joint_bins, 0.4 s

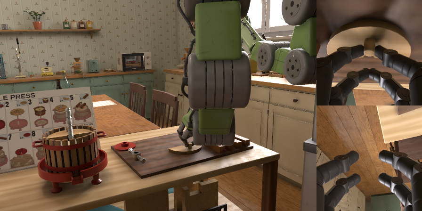R joints 30 -4 90 37 42 -122 -47, 548 -467 280, 36 -20 -91, 50 86 0, 26, tips 19 -21 146, 18 21 146, -18 21 147, -18 -21 146. L joints -46 -15 50 69 11 -94 -27, 474 -108 55, 49 -10 -86, 20 98 0, 9, tips 18 13 146, 18 -13 146, -18 -5 146, -18 6 146. Torso joints 691. Base. Camera -257 604 413, 77 -60 -21, -62 -78 -4

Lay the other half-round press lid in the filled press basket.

128 128 128 128 128 128 128 53 128 128 128 128 128 128 128 128 128 128 128 128 131 123 140 135 137 111 129 0 128 128 128 128 128 128 128 129 127 128 128 128 128 128 128 128
